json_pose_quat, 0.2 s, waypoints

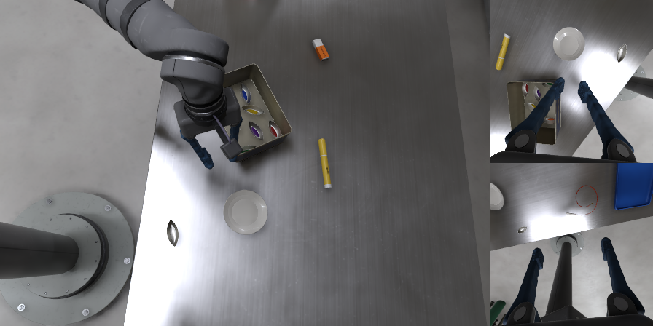R 332 -334 246, 0 0 -100, -46 -89 0, 124. L 589 -33 117, 12 -28 -95, -99 4 -13, 31. Camera 478 -208 755, 23 22 -95, 93 -34 15
{"right": {"position": [0.332, -0.334, 0.246], "rotation": [0.001, -0.972, 0.235, 0.002], "gripper": 0.124}, "left": {"position": [0.589, -0.033, 0.117], "rotation": [0.052, 0.678, -0.719, 0.143], "gripper": 0.031}}

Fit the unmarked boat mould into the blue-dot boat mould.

{"right": {"rotation": [-0.001, -0.972, 0.234, 0.001]}, "left": {"position": [0.533, -0.080, 0.112], "rotation": [0.067, 0.664, -0.736, 0.110]}}
